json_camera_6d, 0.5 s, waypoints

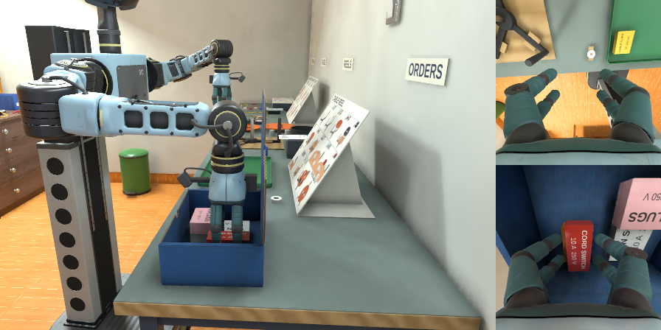R -37 135 669, -1 96 29, 2 -29 96, 45, tips 19 -31 131, 19 30 131, -19 31 131, -19 -31 131. L -101 -229 1388, -1 96 30, -13 29 -95, 59, tips 19 38 131, 19 -38 131, -19 -38 131, -19 38 131. Base. Camera 379, 1 -96 -29
{"right": {"position": [-0.037, 0.135, 0.669], "rotation": [-1.000, -0.010, 0.013, 0.016, -0.291, 0.957], "gripper": 0.045, "thumb": [0.019, -0.031, 0.131], "index": [0.019, 0.030, 0.131], "middle": [-0.019, 0.031, 0.131], "ring": [-0.019, -0.031, 0.131]}, "left": {"position": [-0.101, -0.229, 1.388], "rotation": [0.991, 0.047, -0.126, -0.134, 0.291, -0.947], "gripper": 0.059, "thumb": [0.019, 0.038, 0.131], "index": [0.019, -0.038, 0.131], "middle": [-0.019, -0.038, 0.131], "ring": [-0.019, 0.038, 0.131]}, "base": [0.000, 0.000, 0.000]}

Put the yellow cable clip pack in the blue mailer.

{"right": {"position": [-0.046, 0.048, 0.743], "rotation": [-0.984, 0.060, -0.167, -0.178, -0.287, 0.941], "gripper": 0.071, "thumb": [0.019, -0.044, 0.131], "index": [0.019, 0.044, 0.131], "middle": [-0.019, 0.044, 0.131], "ring": [-0.019, -0.044, 0.131]}, "left": {"position": [-0.101, -0.229, 1.388], "rotation": [0.991, 0.046, -0.127, -0.135, 0.291, -0.947], "gripper": 0.060, "thumb": [0.019, 0.038, 0.131], "index": [0.019, -0.038, 0.131], "middle": [-0.019, -0.038, 0.131], "ring": [-0.019, 0.038, 0.131]}, "base": [0.000, 0.000, 0.000]}
